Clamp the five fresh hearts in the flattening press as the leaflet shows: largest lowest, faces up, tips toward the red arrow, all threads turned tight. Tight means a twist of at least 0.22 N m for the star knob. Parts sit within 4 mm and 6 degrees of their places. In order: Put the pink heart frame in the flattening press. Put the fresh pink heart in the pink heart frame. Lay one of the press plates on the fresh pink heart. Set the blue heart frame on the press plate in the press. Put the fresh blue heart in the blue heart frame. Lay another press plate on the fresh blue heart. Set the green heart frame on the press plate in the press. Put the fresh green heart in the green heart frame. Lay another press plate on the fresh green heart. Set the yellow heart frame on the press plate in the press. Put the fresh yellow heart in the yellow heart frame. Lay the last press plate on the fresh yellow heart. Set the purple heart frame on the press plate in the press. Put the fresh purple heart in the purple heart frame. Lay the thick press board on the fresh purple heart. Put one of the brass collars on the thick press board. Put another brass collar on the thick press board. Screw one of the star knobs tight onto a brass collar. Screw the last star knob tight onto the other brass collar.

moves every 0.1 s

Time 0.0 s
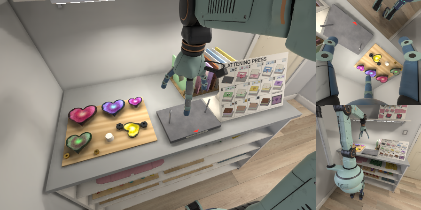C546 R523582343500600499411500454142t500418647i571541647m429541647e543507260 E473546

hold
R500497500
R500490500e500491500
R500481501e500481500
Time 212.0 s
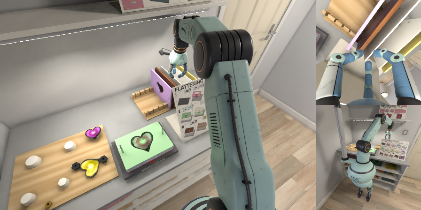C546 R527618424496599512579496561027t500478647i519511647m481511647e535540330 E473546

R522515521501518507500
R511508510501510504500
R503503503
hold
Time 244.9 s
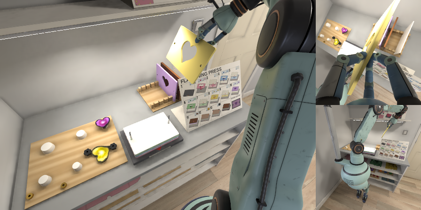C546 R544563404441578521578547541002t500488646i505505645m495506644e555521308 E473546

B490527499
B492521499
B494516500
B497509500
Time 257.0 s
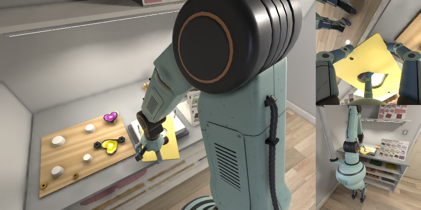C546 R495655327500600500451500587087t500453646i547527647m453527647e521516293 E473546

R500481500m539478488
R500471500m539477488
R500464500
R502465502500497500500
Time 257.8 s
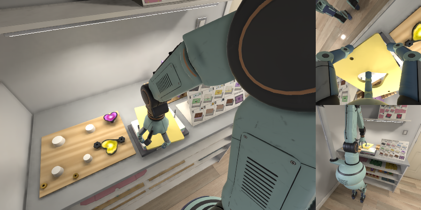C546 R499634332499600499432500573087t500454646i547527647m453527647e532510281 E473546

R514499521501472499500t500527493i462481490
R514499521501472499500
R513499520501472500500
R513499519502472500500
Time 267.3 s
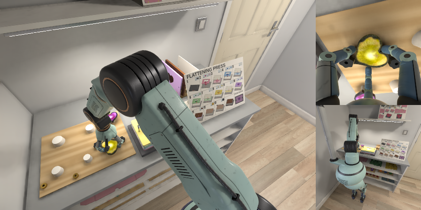C546 R442669345500600500403500522064t500460646i536520646m466520646e489543308 E473546

Rt500499500i499499500m499500500
R500500499500499500500
R501500493500491500500
R502500486500486499500i501501500m498502500
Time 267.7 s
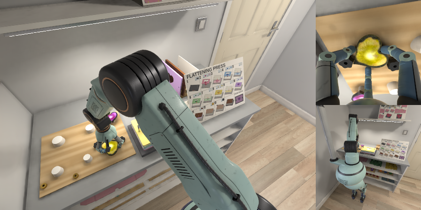C546 R442669343500600500401500514067t500458647i535520646m464520646e489543307 E473546

R501500481500498499500m500501500
R499501479500515500500i501501501
R498501482500524500500
R498500486499527500500
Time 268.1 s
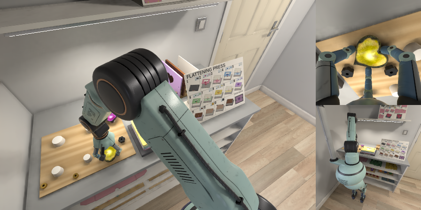C546 R442669335501600500407501536067t500458647i535520647m463521646e488540303 E473546

R498501489499528500500i502501501m501499500
R498501490500529500500t500501500i502501500
R497501491500528500500
R497501492500528500500i503502500
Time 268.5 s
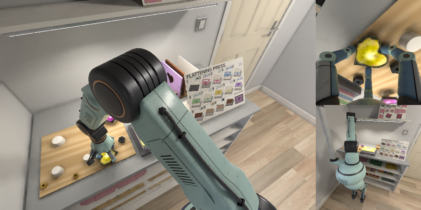C546 R441669331500600500427500568067t500458647i536520647m463521646e488539301 E473546

R498501492500528500500
R499501492499528500500
R499501492499529500500
R498501492500528500500i500501500
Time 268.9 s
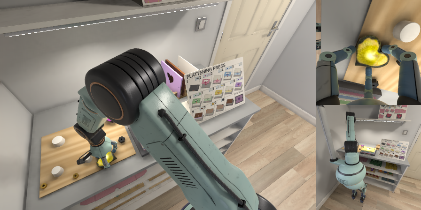C546 R440669327500600500467500595068t500459647i538521647m464522646e487538300 E473546

R498501492500528500500i499500500
R499501492499528500500i498500500m501498500
R499501492499528501500
R499501491500528501500i498499500m501498501
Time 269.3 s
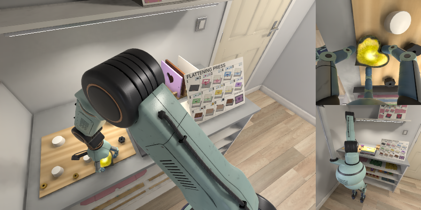C546 R440669323500600500510500600067t500459647i537522647m465521646e487538298 E473546

R500501491500528500500i498499500
R500501490499528500500m500498501
R500501489499525500500
R501501489500521501500i498499500
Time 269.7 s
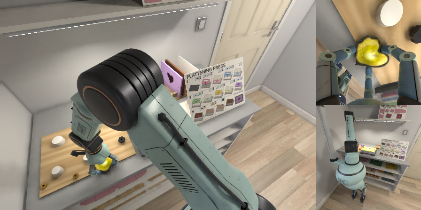C546 R440669319500600500547500588067t500459647i537521647m464520647e487537296 E473546

R501503493504512503500m499498500
R501504497507504504500i497499500
R501503498505501503500
R500501499m500501500
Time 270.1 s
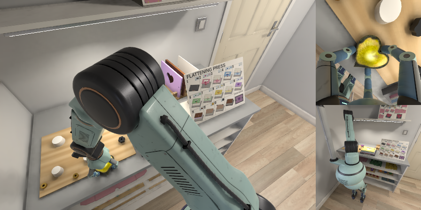C546 R440669318496600508554496584067t500459647i536521647m464519647e487535293 E473546

hold
hold
Rt500505500i499500500m505498500
Ri500499500
Rt500505500m501500500
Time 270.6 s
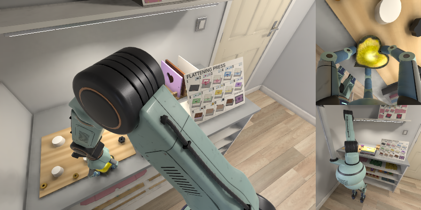C546 R440669318496600507554496584064t500461647i536521647m465520647e487535293 E473546

Rt500502499i495497499m504498499
Rt500505498i490494497m509495497
Rt500506498i489494497m510494497
R500495500i490495498
R501485501500499500500m509496498
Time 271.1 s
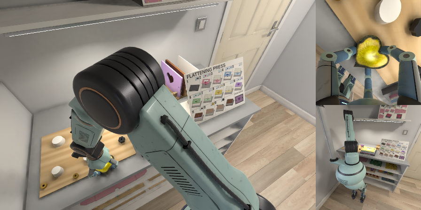C546 R440669318496600507554496584062t500461646i535520646m465519646e488534293 E473546

R504477504
R509474509
R517471516501500501500
R525465525502501501500
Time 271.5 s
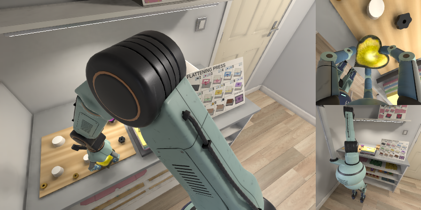C546 R443659321495600508553496585062t500462646i535520646m465519646e496527292 E473546

R532461530502501501500
R535461532503501501500
R538464533
R540469534502500500500
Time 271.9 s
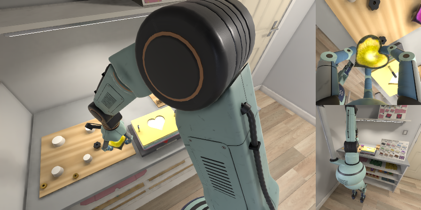C546 R457643334493599511554494584062t500462646i535520646m465519646e512518290 E473546

R544477535501499500500
R548485536500498499500
R551494536500498498500
R551502535499498497500
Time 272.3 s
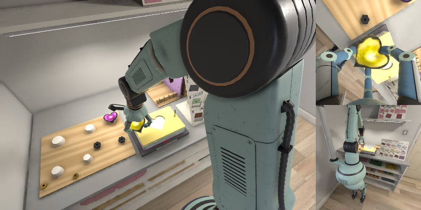C546 R480633351492599511552494585062t500462646i535520646m465519646e523515291 E473546

R548511536495499495500
R544520538492500494500
R533526531492501495500
R518529518495501496500
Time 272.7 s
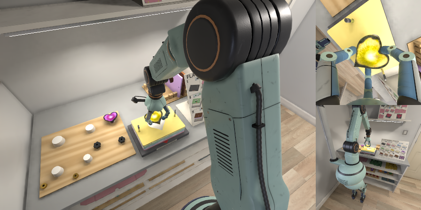C546 R499641365498600501552500586062t500462646i535520646m466519646e525521304 E473546

R507522506
R502510501500500499500
R500502500
hold
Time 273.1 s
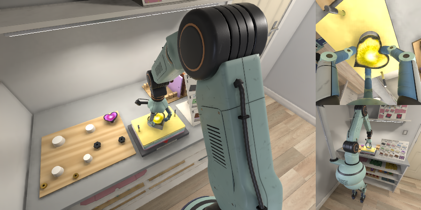C546 R500647367500600499552501586062t500462646i535520646m466519646e523524309 E473546

hold
hold
R500505499500502500500
R500509499501505500500
R499510499501504500500
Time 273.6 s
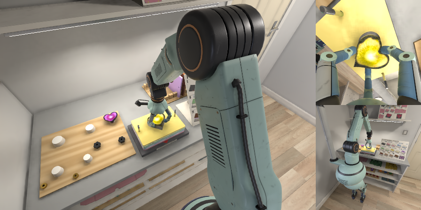C546 R500649367500600500555500584062t500462646i535520646m466519646e523525310 E473546

R499508499500503500500
R500507500
R500506500i490497498
hold
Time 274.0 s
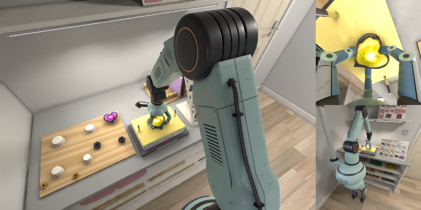C546 R500652367500600500557500582062t500462646i535520646m465519646e522526312 E473546

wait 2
R500500500t500504499i493497499m507497499
Rt500501500i498499500m502499500
Rt500499500i501500500m499501500
Rt500497500i503502500m497502500
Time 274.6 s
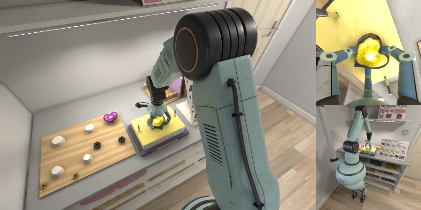C546 R500652367500600500557500582065t500461646i536521647m464520647e522526312 E473546

Rt500495500i504503500m496503500
Rt500494500i505503500m495503500
Ri503501500
Rm498502500
hold
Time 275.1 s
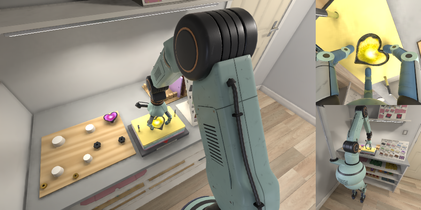C546 R500652367500600500557500582076t500455646i540523647m460523647e522526312 E473546

hold
R500487502500501500500t500512500i490494500m510494500
R500473506501504500500
R499462518503512499500t500512500i490494500m510494500
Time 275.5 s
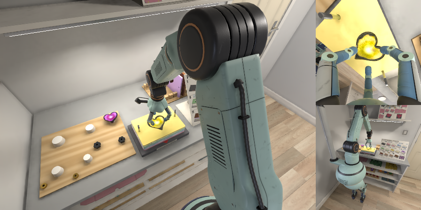C546 R500644369501600501561499579057t500465646i532519647m467519647e523524309 E473546

R498456531504520499500t500512500i489494500m511494500
R500458542503521500500t500512500i489494500m511494500
R505463549503519501500t500507500i490494500m510494500
R510472553502514501500t500503499i495497498m505497498
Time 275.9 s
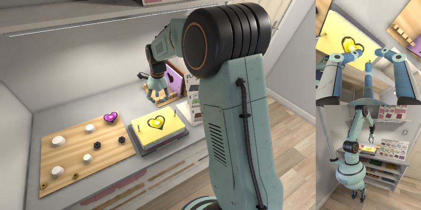C546 R501626389501600506582496558033t500476646i521512647m478512647e525524310 E473546

R514478556501509502500t500502500i497498500m504498500
R517484557500506503500t500503500i497498499m503498499
R520487557500504504500t500506499i493496498m507496498
R526493554502502504500t500501500i499499500m502499500
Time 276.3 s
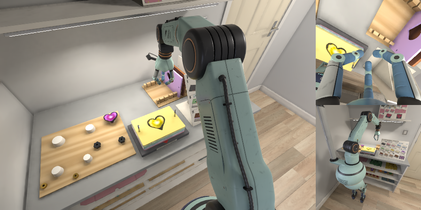C546 R508620410498600505586499550025t500479646i518510646m482510646e528536325 E473546

R531499548504500504500i501501501m499501501
R532505534506498503500
R528508518507498503500
R515506507
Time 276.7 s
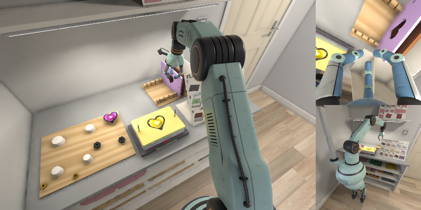C546 R521621426492599513586501551027t500479646i518511647m481511647e534544333 E473546

R505502502502499500500
hold
hold
hold
B501497500
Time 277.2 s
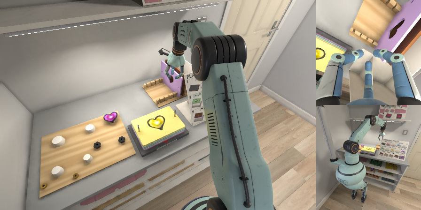C546 R522621426492599513585500552027t500479646i518511647m481511647e535544333 E473546

B502492499
B503487499
B505482499
B507477498
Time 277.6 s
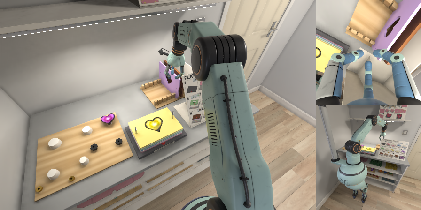C546 R522621426492599514585500552027t500479646i518511647m481511647e535544333 E473546

B508473498
B508469498
B509467497
B509466497
